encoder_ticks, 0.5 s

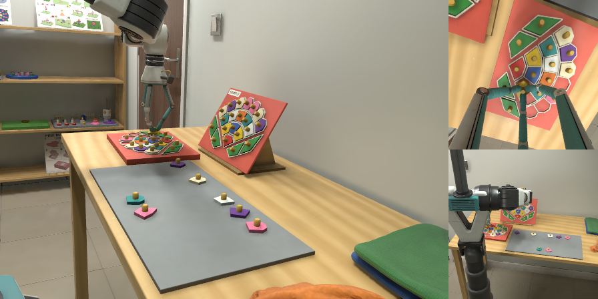R joints 65 19 -87 88 66 -84 -86, 579 1 838, 1 1 -100, -91 41 0, 8, tips 0 -11 198, 9 5 199, -8 4 199. Torso joints 448. Base. Camera -68 -1098 1125, 63 73 -26, 76 -64 6
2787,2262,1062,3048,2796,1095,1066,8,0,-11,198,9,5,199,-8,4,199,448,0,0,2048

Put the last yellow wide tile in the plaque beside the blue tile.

2772,2257,1055,3030,2784,1112,1064,0,0,-3,195,-4,-4,193,5,-3,194,448,0,0,2048
